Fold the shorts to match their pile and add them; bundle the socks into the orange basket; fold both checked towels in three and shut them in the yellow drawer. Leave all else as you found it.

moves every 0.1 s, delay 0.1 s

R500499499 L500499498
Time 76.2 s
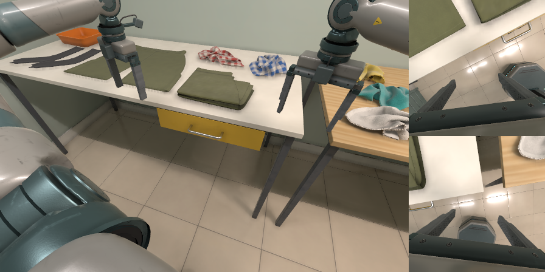C544 R569585354500600500579500439128e609529280 L431587396500600500579500439128e373532336 E538544

E510497
E535490
R500499498 E568481
E600473
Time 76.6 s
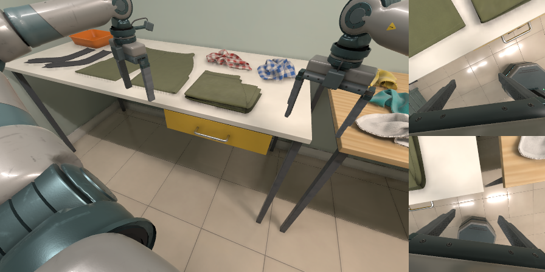C543 R578586349500600500574500433128e612530271 L444588400500600500574500433128e381533344 E542542

E619467
E621467
E604471
E571481
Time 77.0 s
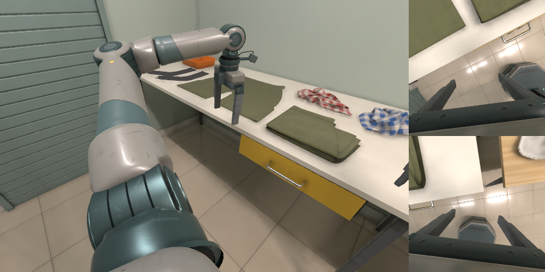C535 R624589297500600500535500406128e619533213 L529591405500600500535500406128e447536384 E569535

hold
hold
hold
hold
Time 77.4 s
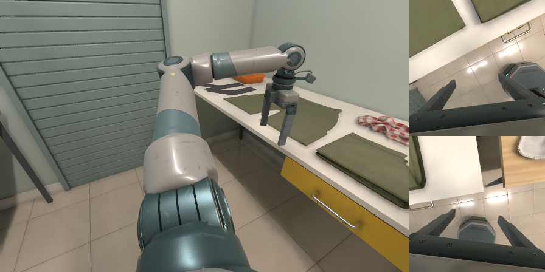C532 R635590273500600500518500402128e614534191 L561592396500600500518500402128e476537390 E580532

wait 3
R499498499 L499497499
R499494499e500497502 L499494499e501495500
R499490499e500492502 L498489499e501491500
R499484499e500486502 L498484499e501485500
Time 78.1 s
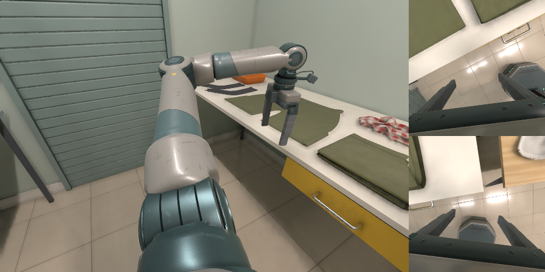C532 R635590272500600500517500402128e614534190 L561592396500600500517500402128e477537390 E580532

R499480498e500482502 L498480499e501481500
R500475499e500477502 L499475499e502476500
R500471499e499474503 L499471499e502472500
R499467499e499471503 L499466499e502468499
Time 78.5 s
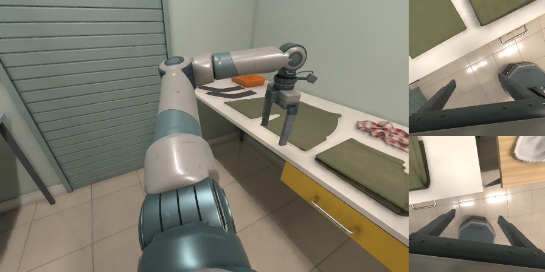C532 R635589272500600500517500402128e614534190 L561591396500600500517500402128e477537390 E580532

R499467499e499472503 L498467499e502469499
R499468499e499472503 L498468499e501470499
R499472499e499474503 L498471499e501472500
R499474499e500475502 L499474499e501474500
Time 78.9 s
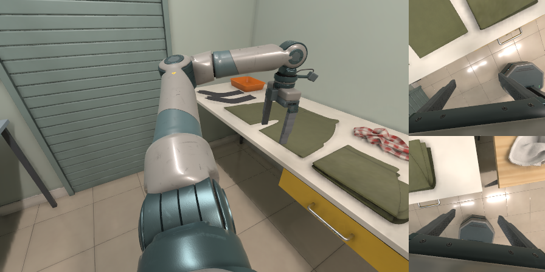C532 R635588272500600500517500402128e614534190 L561590396500600500517500402128e477537390 E580532

R499473499e500475502 L499472499e502473500
R499473498e500475502 L499473498e502473500
R499472498e500475503 L499472499e502472500
R499472498e500474503 L498472498e501472500
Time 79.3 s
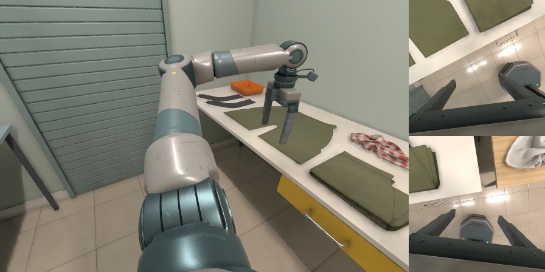C532 R635588272500600500517500402128e614534190 L561590396500600500517500402128e477537390 E580532

R499471499e500473503 L498471499e501471500
R499472499e500473503 L498472499e501472500
R499472499e500473503 L499472499e502472500
R499472499e500474503 L499471499e502472500
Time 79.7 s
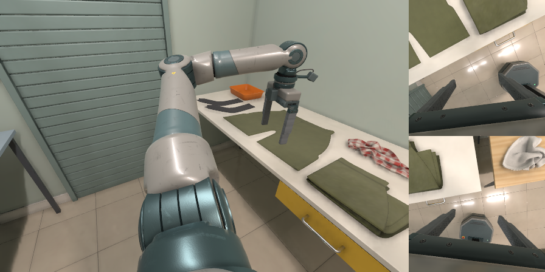C532 R635588272500600500517500402128e614533190 L561590396500600500517500402128e477536390 E580532

R499471499e500473503 L499470498e502471500
R499471499e500473503 L498470498e502471500
R499471499e500473503 L498471498e501472500
R499470498e499473503 L498470499e502471500
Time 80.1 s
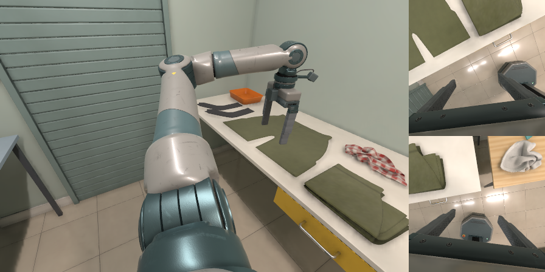C532 R635588272500600500517500402128e614533190 L561590396500600500517500402128e477536390 E580532

R499472498e500475503 L498473499e502473500
R499472498e499474503 L499472499e502472500
R499473499e500475503 L499473499e502473500
R499472499e499474503 L499471499e502472500
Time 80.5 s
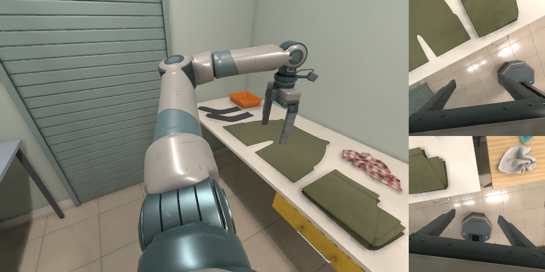C532 R635588272500600500517500402128e614533190 L561590396500600500517500402128e477536390 E580532

R498473499e500475503 L498472498e501473500
R498472499e500474503 L498472498e501472500
R499472498e500474503 L498472498e501472500
R499473498e500475503 L498473499e502473500
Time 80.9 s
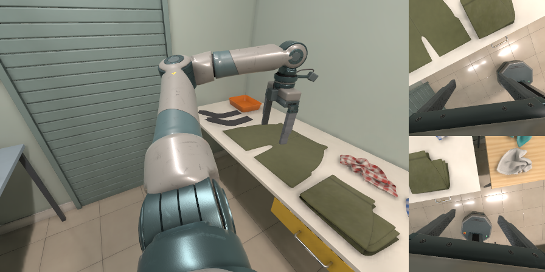C532 R635588272500600500517500402128e614534190 L561590396500600500517500402128e477537390 E580532

R499477498e500477503 L498476499e502476501
R499481499e501481503 L498481499e502480501
R499486499e500486503 L498486499e502485501
L499492498e501490500
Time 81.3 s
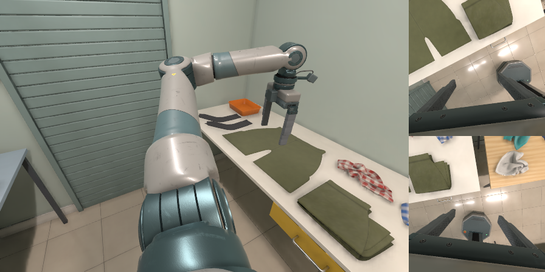C532 R635590272500600500517500402128e614534190 L561592396500600500517500402128e477537390 E580532

R499496498 L499496498
hold
hold
hold
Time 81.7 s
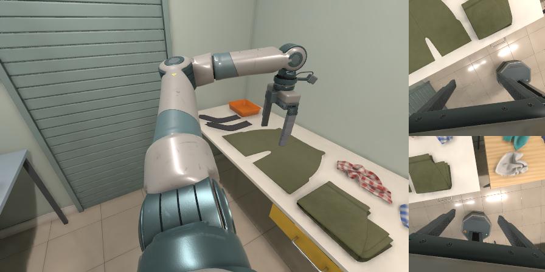C532 R635590272500600500517500402128e614534190 L561592396500600500517500402128e477537390 E580532

hold
E490505
E466517
E432535
E399552
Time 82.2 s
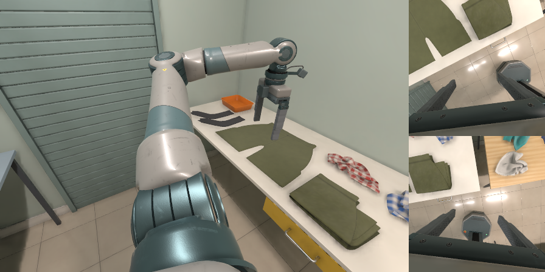C536 R629588287500600500528500404128e618532203 L542591402500600500528500404128e459535387 E574535

E376564
E367569
E375565
E398553
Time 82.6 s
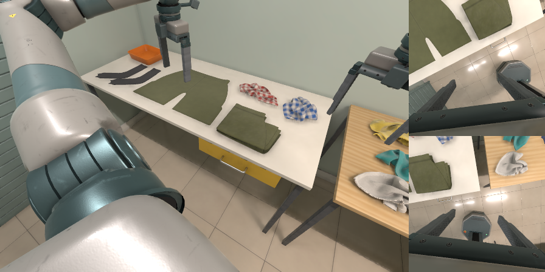C551 R581583348500600500573500432128e613527270 L447585403500600500573500432128e383530348 E543551

E434535
hold
hold
hold
